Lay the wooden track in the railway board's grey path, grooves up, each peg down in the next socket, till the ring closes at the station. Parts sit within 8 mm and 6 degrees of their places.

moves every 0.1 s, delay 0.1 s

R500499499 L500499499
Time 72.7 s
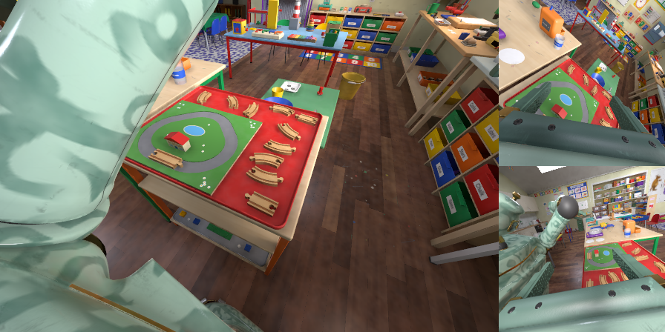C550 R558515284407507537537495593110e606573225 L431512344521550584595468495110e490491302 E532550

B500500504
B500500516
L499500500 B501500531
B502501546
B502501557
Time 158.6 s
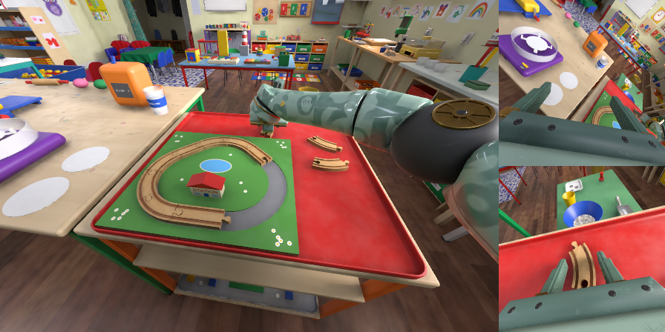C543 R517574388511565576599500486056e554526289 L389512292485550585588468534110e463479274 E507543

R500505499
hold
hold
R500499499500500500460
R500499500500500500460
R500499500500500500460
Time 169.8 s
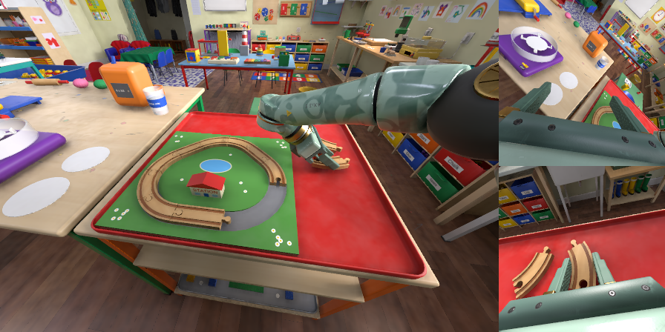C543 R557573336579561494493500400039e557514286 L389512292485550585588468534110e463479274 E507543

R480475486499484500500
R478482485500483500500
R477488484500483500500
R476491484500482500500
R476493484500482500500
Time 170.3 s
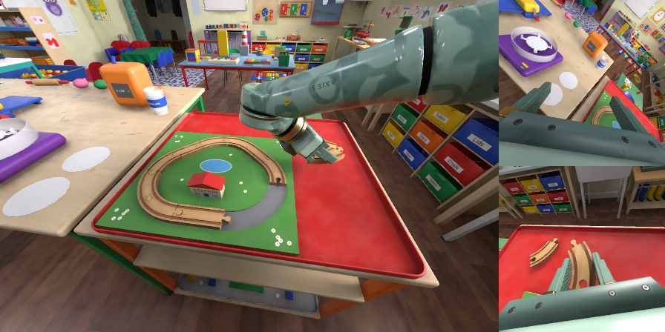C543 R546562329577561517522500402039e559502281 L389512292485550585588468534110e463479274 E507543

R476495484500482500500e503493496
R476498484499482501500
R476500484499482501500
R476501484500483500500
R475503483500482500500
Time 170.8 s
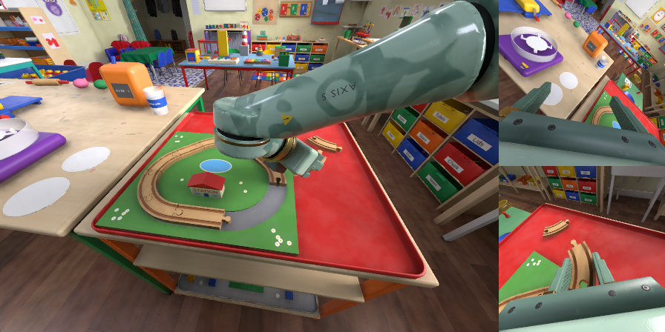C543 R533560321566562542554499416039e560498279 L389512292485550585588468534110e463479274 E507543

R474506483500482500500
R475508484500483500500
R477510485500484500500
R480512486500485501500
R484512489500489501500
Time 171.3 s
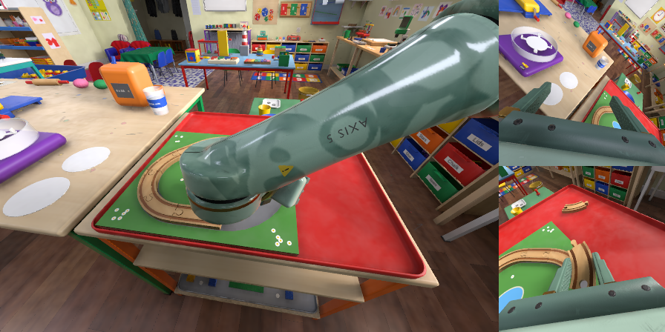C543 R520564312549561562578499438039e557498279 L389512292485550585588468534110e463479274 E507543

R489511492500492500500
R495506496
R499501499
hold
hold
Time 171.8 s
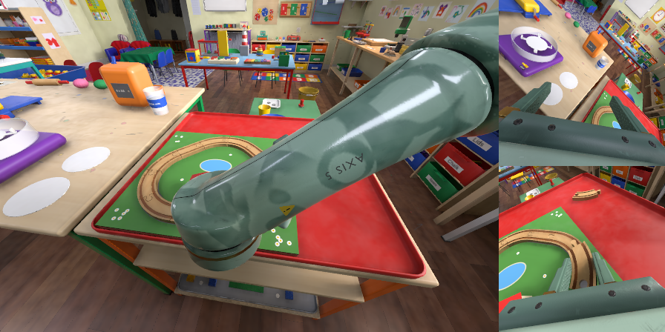C543 R515569309541562567586500448039e555500280 L389512292485550585588468534110e463479274 E507543

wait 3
R500502499500500499500
R500504500500499498500
R499506500
R499507499
R500507499
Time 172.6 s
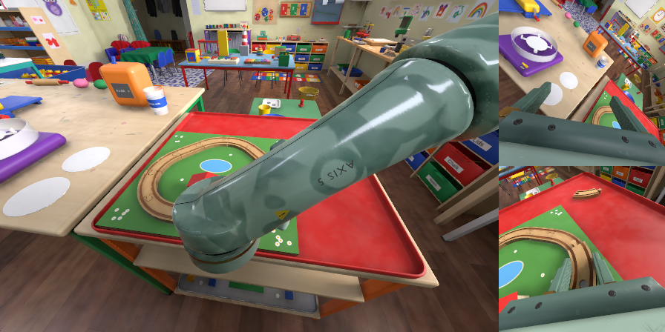C543 R514571309541561568586498449039e554501281 L389512292485550585588468534110e463479274 E507543

R500506499
R500506499
R500506500
R500504500
hold
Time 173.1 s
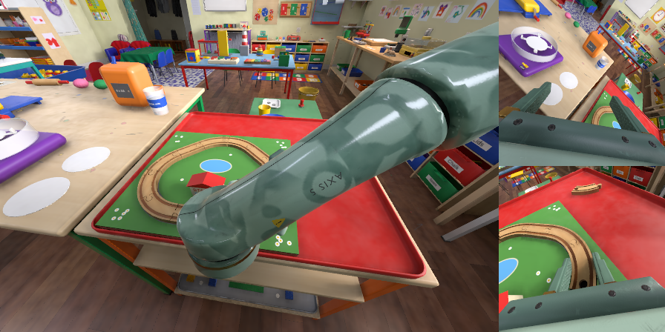C543 R514575309541561568586498449039e552503282 L389512292485550585588468534110e463479274 E507543

hold
R500500499500500500514
hold
hold
hold
R502495501500499500500
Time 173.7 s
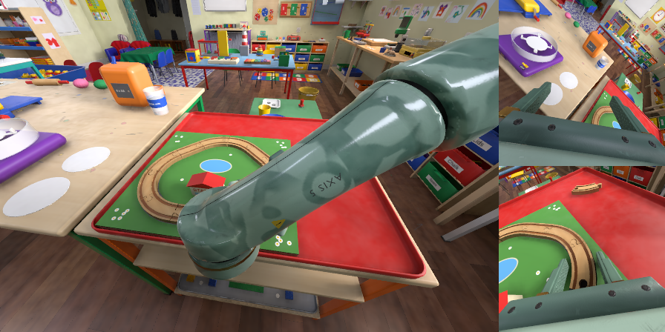C543 R514575309541561568586498449053e552504282 L389512292485550585588468534110e463479274 E507543

R504488504500497500500
R509483511500493500500
R516482521500488500500
R521485525500484500503
R522488525500482500500
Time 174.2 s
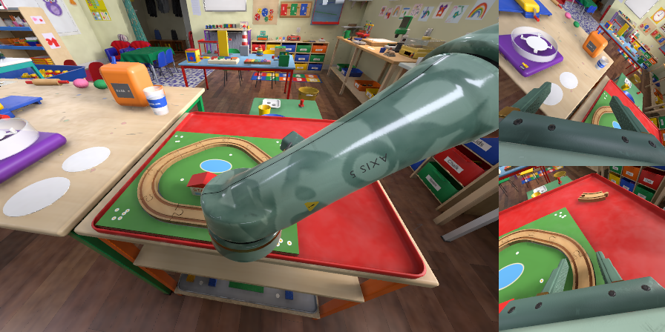C543 R518569314534561572591498459053e563500280 L389512292485550585588468534110e463479274 E507543

R522490524500482500500
R523493525500482501500
R524495525500481501500
R524496525500481500500
R523497525500481500500
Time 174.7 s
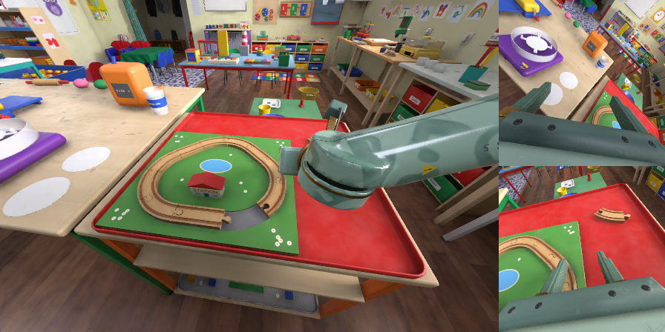C543 R531564328507562578600499492056e593505272 L389512292485550585589468534110e462479274 E507543

R523498525499481500500
R523499524499481500500
R523500524500481500500
R523501524500481500500
R523501523499481500500
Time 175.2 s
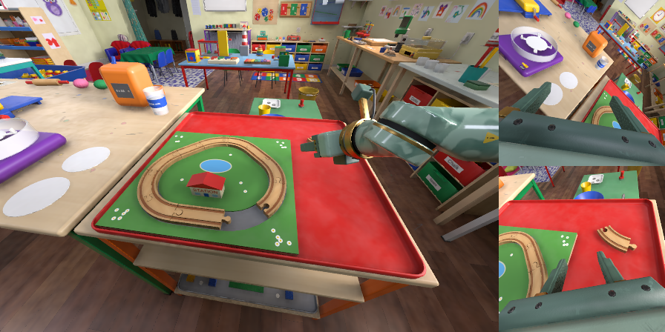C543 R543564342480563575596499528056e613516261 L389512292485550585589468534110e463479274 E507543

R523502523499481500500
R523503523500481500500
R522504522500482501500
R520505520500483500500
R516505516500485500500
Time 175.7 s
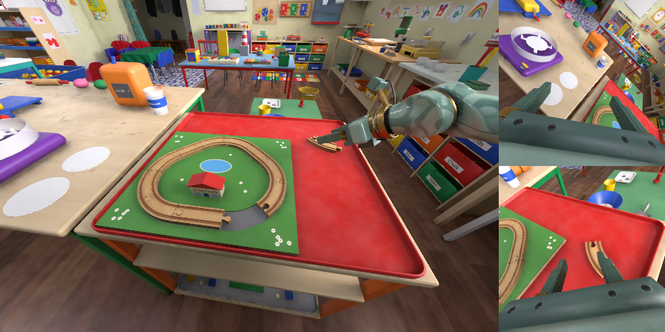C543 R556566355455564562581500558056e617523258 L389512292485550585589468534110e463479274 E507543

R511504511500489500500
R507502506501494500500
hold
hold
hold
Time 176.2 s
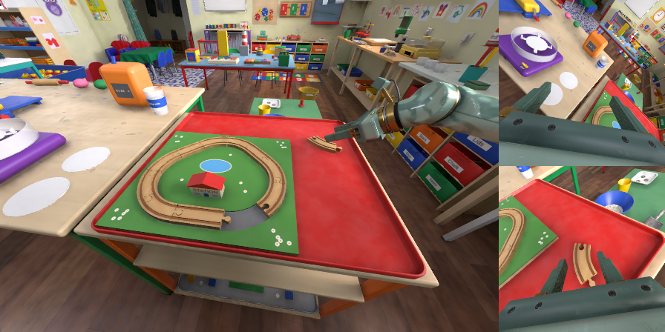C543 R562568360445564554570500571056e616529262 L389512292485550585588468534110e463479274 E507543

hold
R493504504500499500500
R487509507
R488514507
R493516504
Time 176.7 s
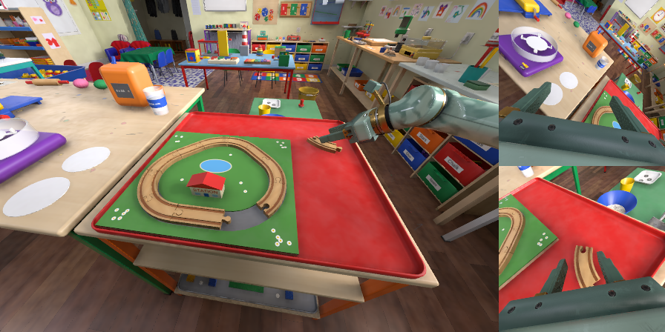C543 R558571362445564553569500572056e614531264 L389512292485550585588468534110e463479274 E507543

R497514501
R499511500
hold
R500501499
hold
